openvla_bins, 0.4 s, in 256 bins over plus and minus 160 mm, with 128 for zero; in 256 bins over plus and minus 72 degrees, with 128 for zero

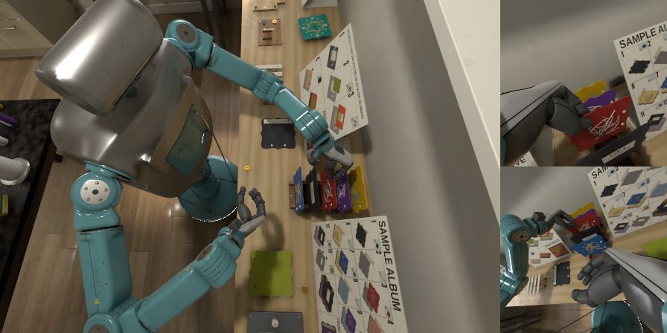R -5 73 631, -13 -78 61, 80 28 53, 20, tips 15 29 124, 21 65 126, 4 64 125. L 272 35 731, 2 69 73, -100 0 2, 0, tips 14 -39 124, 21 -50 125, 3 -51 124. Base. Camera 1718, -6 -32 -95

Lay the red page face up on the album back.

128 128 128 128 128 128 53 128 128 128 128 128 128 128 128 128 126 104 56 128 128 128 0 128 128 128 128 128 128 128 128 128 128 128 128
